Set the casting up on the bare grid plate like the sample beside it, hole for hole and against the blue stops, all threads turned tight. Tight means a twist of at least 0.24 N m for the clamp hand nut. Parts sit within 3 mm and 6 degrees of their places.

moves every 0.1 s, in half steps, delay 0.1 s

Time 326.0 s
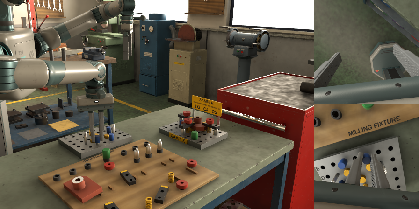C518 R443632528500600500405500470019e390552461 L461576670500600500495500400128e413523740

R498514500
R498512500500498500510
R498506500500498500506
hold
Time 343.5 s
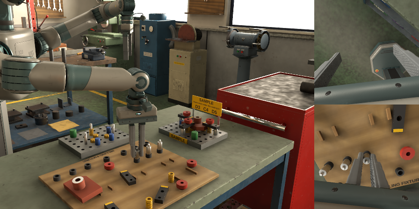C518 R482632500499600500405500470017e402554470 L461576670500600500495500400128e413523740

R492406506
R473396527
R450404550
R427426575
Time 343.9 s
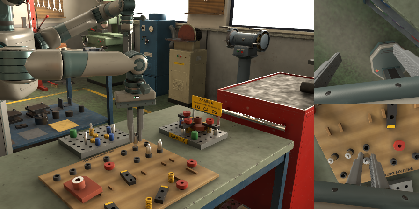C518 R480617502500600500405500470017e401547469 L461576670500600500495500400128e413523740

R414450588
R406470596
R402484600
R402492602e498484502
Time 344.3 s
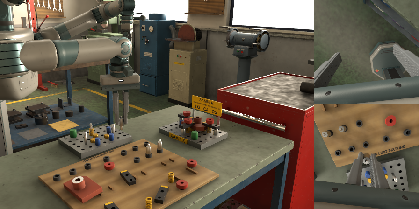C518 R465609517501600500405501470017e396543467 L461576670500600500495500400128e413523740

R400498602
R400500602
R400502602
R402506602
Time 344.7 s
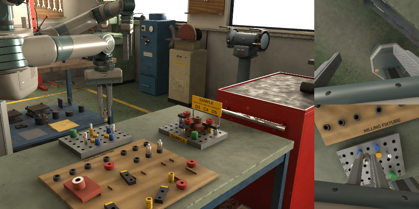C518 R449608534501600500405500470017e395540467 L461576670500600500495500400128e413523740

R402512600
R406526598e544492538
R414544590
R441572563
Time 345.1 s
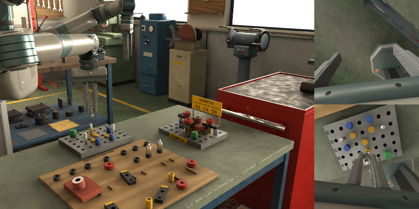C518 R432611551501600499405500470017e400538471 L461576670500600500495500400128e413523740

R467590531
R488584508
R496562500
R498532500
